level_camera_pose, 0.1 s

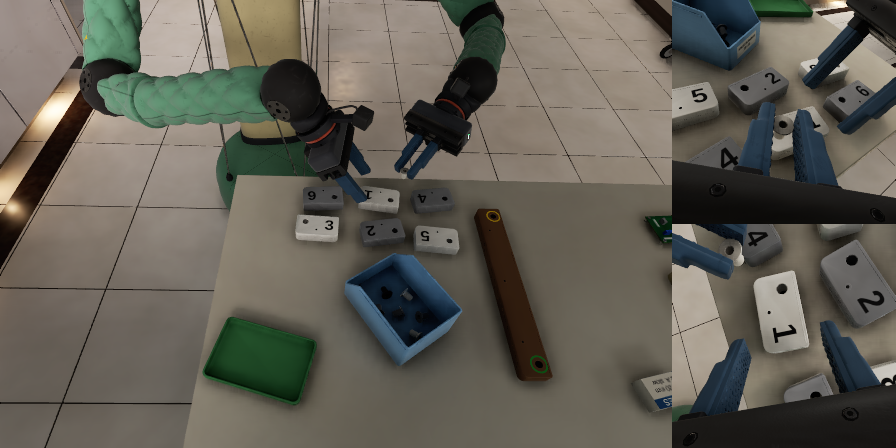R 65 517 479, 57 82 -9, -14 0 -99, 58. L 145 493 494, -59 38 -71, -76 4 65, 16. Camera 569, 3 80 60, 100 -4 0
R516629370557582491486500401058 L536623374441538429424504565016

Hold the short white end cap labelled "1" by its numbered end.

L536623373441538429424504565000
